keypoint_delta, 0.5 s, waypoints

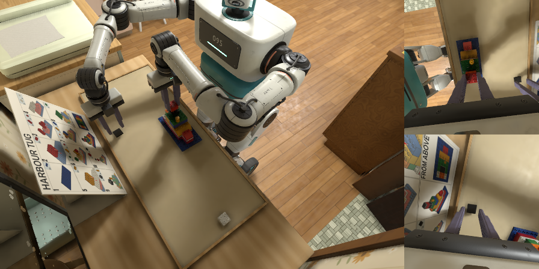R -324 763 515, 0 100 0, 75 0 66, 42. L -95 674 564, 1 100 0, -82 0 -58, 31. Base. Camera 816, 2 84 54, 100 -2 0

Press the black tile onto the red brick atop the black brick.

R500500500 L500505500524500517476500483 B500500500
